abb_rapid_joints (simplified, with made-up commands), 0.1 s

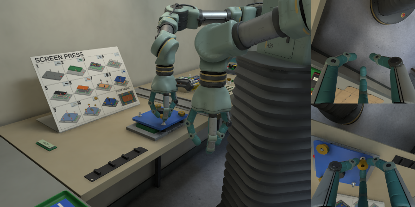R joints 93 10 -109 87 -111 85 -157, 504 -5 879, 0 0 -100, 88 47 0, 22, tips 0 -19 147, 15 9 146, -17 10 146. L joints 109 51 -124 112 -109 81 -130, 452 291 921, 0 0 -100, -96 -29 0, 36, tips 0 26 146, 23 -13 147, -23 -13 147. Torso joints 373. Base. Camera 675 832 1229, -16 -93 -34, -99 16 0
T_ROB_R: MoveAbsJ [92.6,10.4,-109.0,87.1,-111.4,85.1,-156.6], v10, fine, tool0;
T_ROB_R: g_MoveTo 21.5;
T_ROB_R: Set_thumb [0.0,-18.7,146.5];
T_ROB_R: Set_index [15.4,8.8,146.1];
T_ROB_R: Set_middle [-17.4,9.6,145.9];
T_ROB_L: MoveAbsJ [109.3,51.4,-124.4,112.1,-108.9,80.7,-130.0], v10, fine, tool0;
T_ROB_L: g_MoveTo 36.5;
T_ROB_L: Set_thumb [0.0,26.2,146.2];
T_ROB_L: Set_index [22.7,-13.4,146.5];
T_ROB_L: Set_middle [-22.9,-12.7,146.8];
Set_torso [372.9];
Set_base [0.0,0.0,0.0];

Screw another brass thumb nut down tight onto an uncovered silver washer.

T_ROB_R: MoveAbsJ [91.8,10.2,-109.3,87.2,-111.9,84.5,-156.0], v50, fine, tool0;
T_ROB_R: g_MoveTo 6.6;
T_ROB_R: Set_thumb [0.0,-7.8,141.7];
T_ROB_R: Set_index [3.5,0.9,139.6];
T_ROB_R: Set_middle [-6.0,2.1,139.9];
T_ROB_L: g_MoveTo 36.7;
T_ROB_L: Set_thumb [0.0,26.7,146.2];
T_ROB_L: Set_index [22.7,-13.6,146.5];
T_ROB_L: Set_middle [-22.9,-12.7,146.4];
